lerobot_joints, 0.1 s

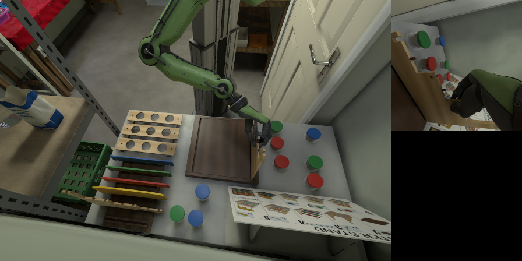R joints -28 44 121 -30 -12, 433 -340 144, 56 -49 -67, 74 66 13, 1, tips 16 38 124, 24 54 125, 7 55 125, -10 38 58. Torso joints 802. Base. Camera 536 -678 741, -42 31 -85, 67 74 -6
{"j1.pos": -27.6, "j2.pos": 44.1, "j3.pos": 120.7, "j4.pos": -30.0, "j5.pos": -11.5, "grip.pos": 1, "thumb_x.pos": 15.7, "thumb_y.pos": 37.8, "thumb_z.pos": 123.9, "index_x.pos": 23.6, "index_y.pos": 53.5, "index_z.pos": 124.8, "middle_x.pos": 6.7, "middle_y.pos": 54.7, "middle_z.pos": 124.9, "ring_x.pos": -9.9, "ring_y.pos": 37.8, "ring_z.pos": 58.3, "t1.pos": 802.4, "forward.pos": 0.0, "left.pos": 0.0, "turn_left.pos": 0.0}

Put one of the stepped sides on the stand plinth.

{"j1.pos": -28.3, "j2.pos": 45.0, "j3.pos": 121.1, "j4.pos": -29.3, "j5.pos": -10.1, "grip.pos": 0, "thumb_x.pos": 16.8, "thumb_y.pos": 53.3, "thumb_z.pos": 118.0, "index_x.pos": 21.7, "index_y.pos": 47.6, "index_z.pos": 122.2, "middle_x.pos": 6.1, "middle_y.pos": 49.5, "middle_z.pos": 122.4, "ring_x.pos": -9.9, "ring_y.pos": 38.3, "ring_z.pos": 58.3, "t1.pos": 802.5, "forward.pos": 0.1, "left.pos": 0.0, "turn_left.pos": 0.0}
